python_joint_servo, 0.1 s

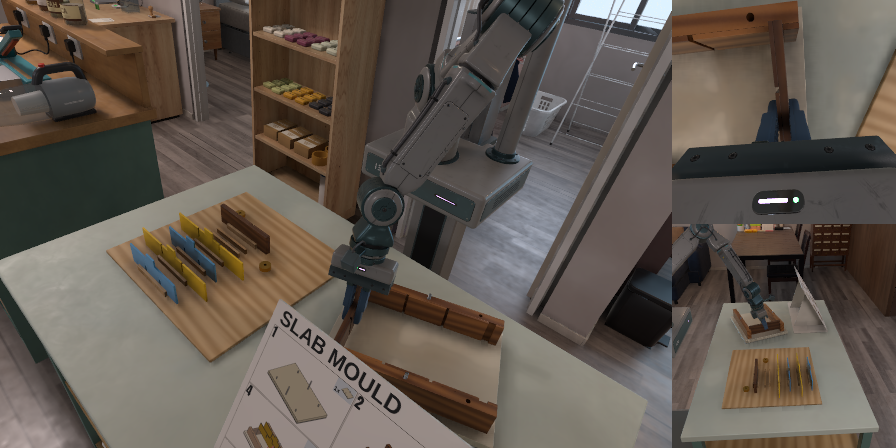R joints -46 50 -34 112 77 24 114, 557 178 866, 25 9 -96, 35 -94 0, 12. Torso joints 589. Base. Camera 1005 471 1454, -63 -50 -59, -67 74 9
arm.servo_j([-0.809, 0.876, -0.593, 1.955, 1.336, 0.425, 1.995])
arm.gripper.move(0.012)
torso.move(0.589)
base.move(0.000, 0.000, 0.000)

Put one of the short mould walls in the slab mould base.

arm.servo_j([-0.798, 0.882, -0.577, 1.956, 1.357, 0.413, 1.972])
arm.gripper.move(0.000)
